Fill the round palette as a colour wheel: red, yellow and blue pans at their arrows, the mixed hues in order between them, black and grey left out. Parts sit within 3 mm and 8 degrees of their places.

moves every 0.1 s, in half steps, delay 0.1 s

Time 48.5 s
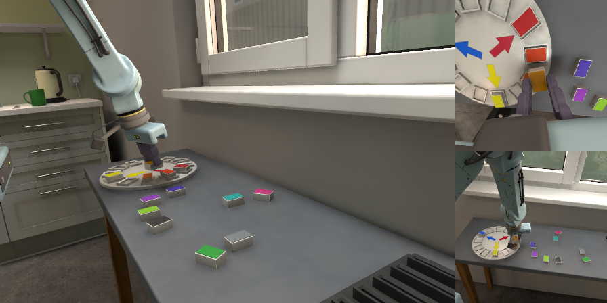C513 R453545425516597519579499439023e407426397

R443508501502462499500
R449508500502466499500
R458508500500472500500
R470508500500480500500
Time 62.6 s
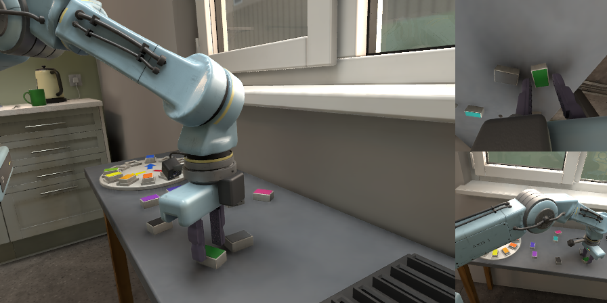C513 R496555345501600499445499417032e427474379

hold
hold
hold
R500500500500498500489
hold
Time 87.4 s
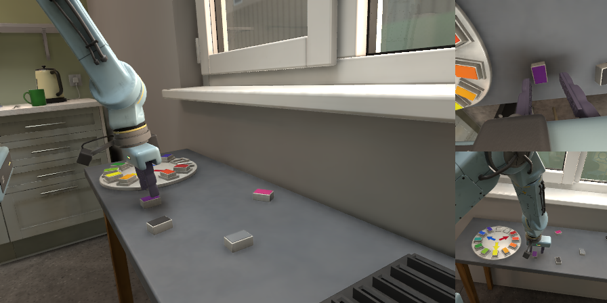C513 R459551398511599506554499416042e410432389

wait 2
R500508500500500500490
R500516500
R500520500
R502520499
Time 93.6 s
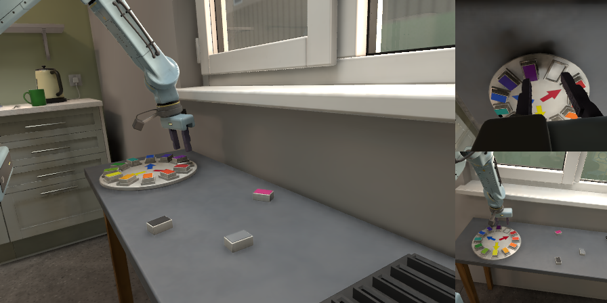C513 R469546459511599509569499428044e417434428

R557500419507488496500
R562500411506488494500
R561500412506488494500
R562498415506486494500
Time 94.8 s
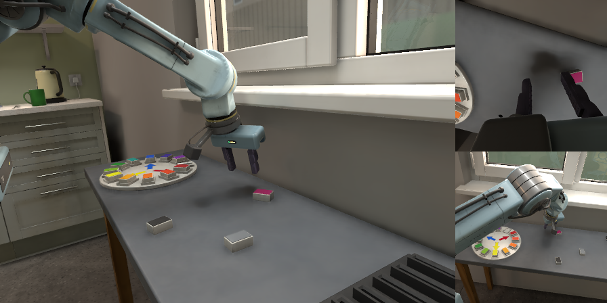C513 R508548403517595526586499449044e426464383

R536516450505492496500
R520514472
R510510486
hold
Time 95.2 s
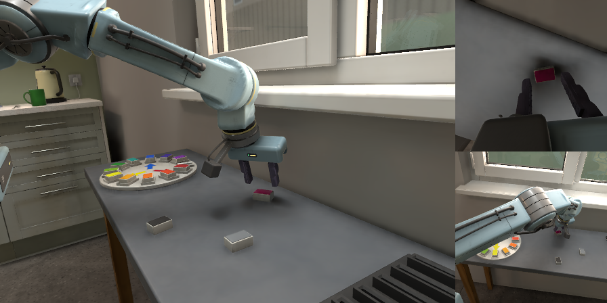C513 R513551395517594529588499452044e428474381

hold
hold
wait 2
R502508499502498499500
R503516501
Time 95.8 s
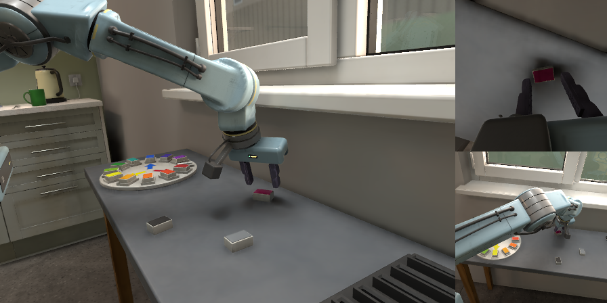C513 R513551395517594529588499452044e428475381

R500522500500498500500
R501520502
R502516499
R504510499
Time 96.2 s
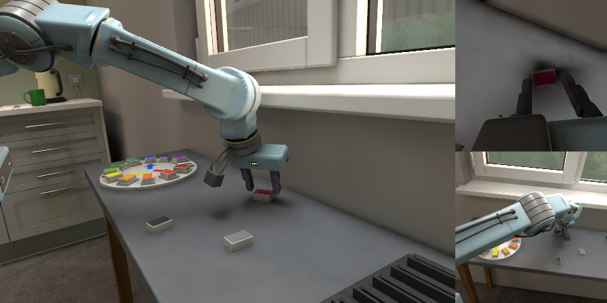C513 R513555395517594530589499454044e429478381

hold
hold
hold
R500500500500500500489
hold
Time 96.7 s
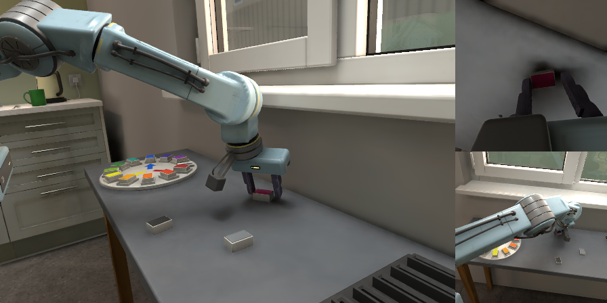C513 R514556395517594530589499454044e429479381

hold
R500500500500500500496
R500490500
R500472500
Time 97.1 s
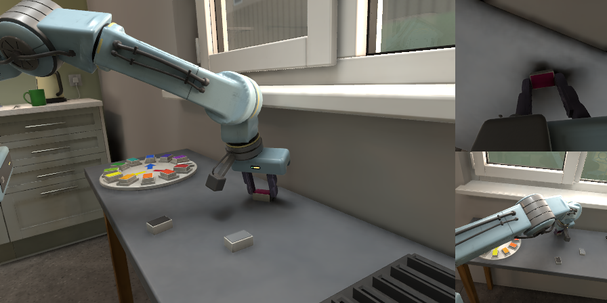C513 R514556395517594530589499454035e429478381

R495458504500498500500e491472492
R487456513500496500500
R473464532500488500500
R456472557500480500500
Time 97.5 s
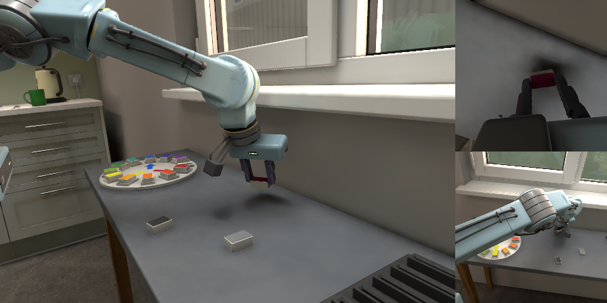C513 R512548397517594530590498456035e427470380

R439484574500474500500
R431494581501470502500
R426498587501468502500
R429500588500468500500
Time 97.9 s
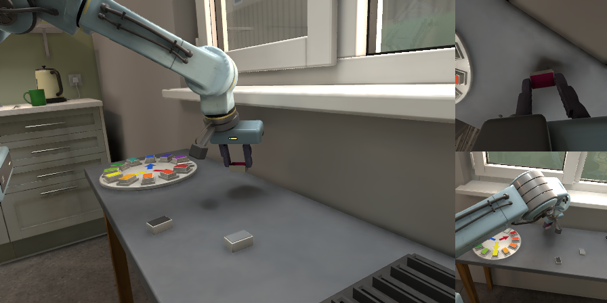C513 R499545413510594533597499475035e423458381

R428502586502470499500
R427502589502468499500
R428504586500468500500
R428508586501468502500e502486525
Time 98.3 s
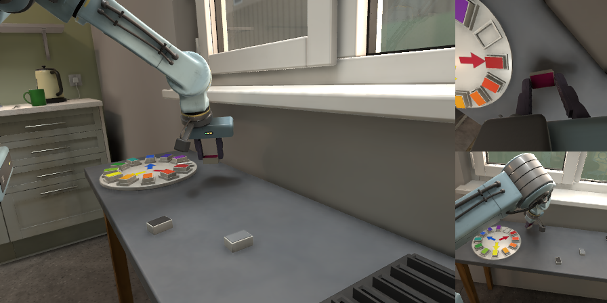C513 R483545432502594534600498498035e422451386

R434508578501472502500e504490524
R442508566500476500500e505492526
R459506548500484500500
R479506526500492500500
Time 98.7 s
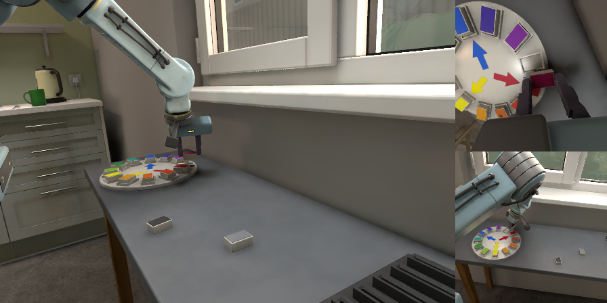C513 R470547448495594534598499518035e422449391

R491504510500496500500
hold
R500500500
hold
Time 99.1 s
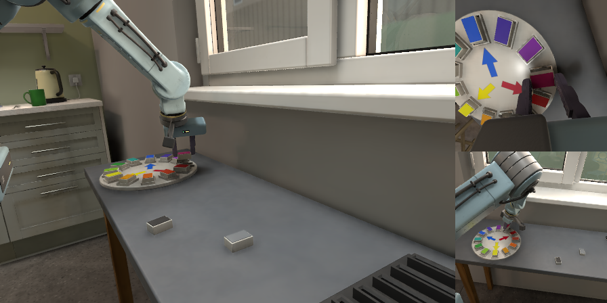C513 R468548451494594534598499521035e423449392

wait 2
R502508499
R503516501
R503520501498500501500
R500516500
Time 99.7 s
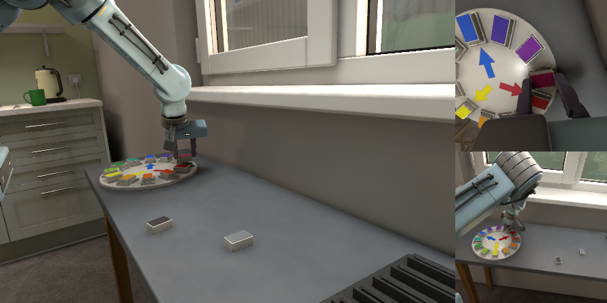C513 R468550451494594533598499521035e424451392

R500514500
R500510500
R500508500
hold
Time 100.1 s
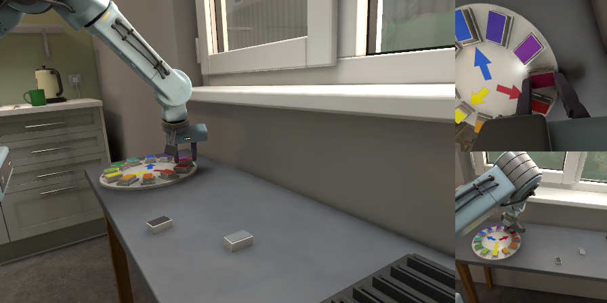C513 R468553451494594533598499521035e424453392

hold
R500500500
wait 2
R500500500500500500514
hold
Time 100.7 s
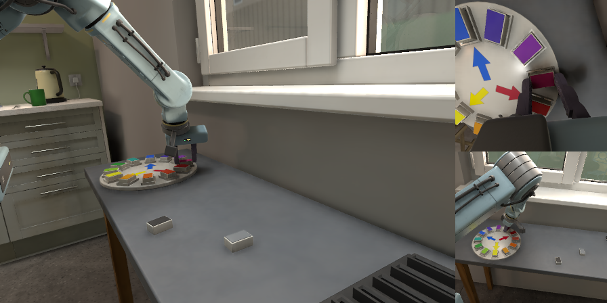C513 R468553451494594533598499521036e425453393

hold
hold
R500494500
R497486499
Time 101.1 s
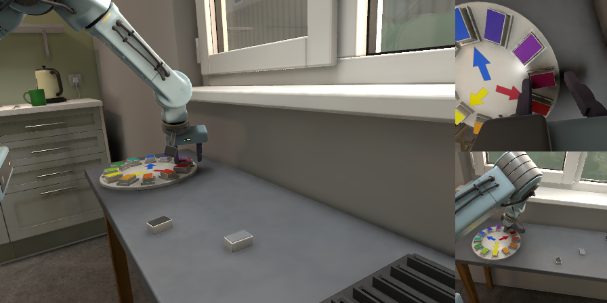C513 R468553451494594533598499521049e424452393

R495472498
R492458494
R485448488
R481438481
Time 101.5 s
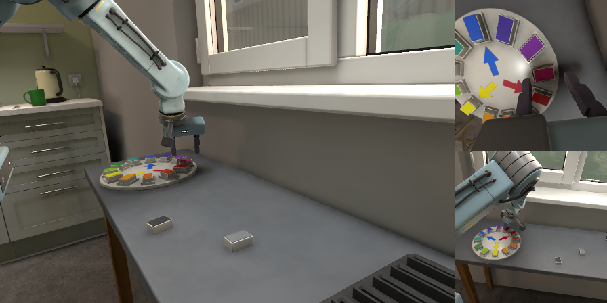C513 R466544449494594533598499521049e420446391

R477438476
R474444475
R472454474
R471462472
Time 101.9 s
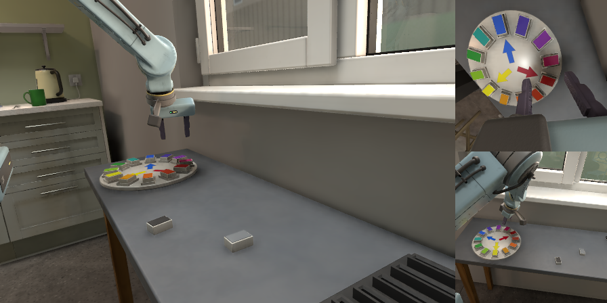C513 R461532444494594533598499520049e412436386

R476474479
R485484486
R494492494
hold
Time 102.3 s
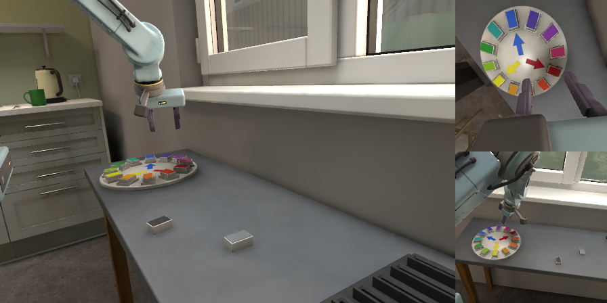C513 R457528441494594533598499521049e408432384

R499500498
hold
hold
hold
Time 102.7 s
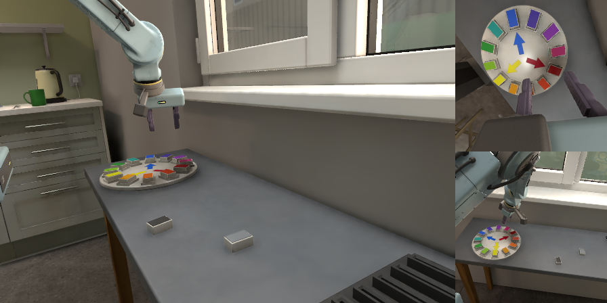C513 R457528440494594533598499521049e408432384

hold
hold
hold
hold
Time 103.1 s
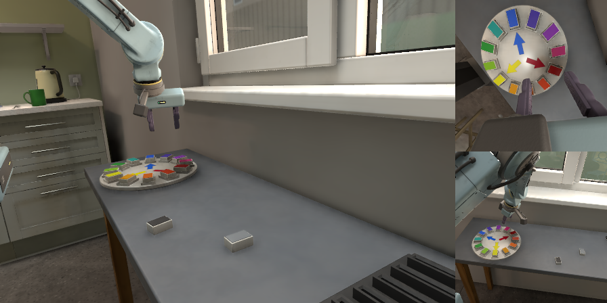C513 R457528440494594533598499521049e408432384

done
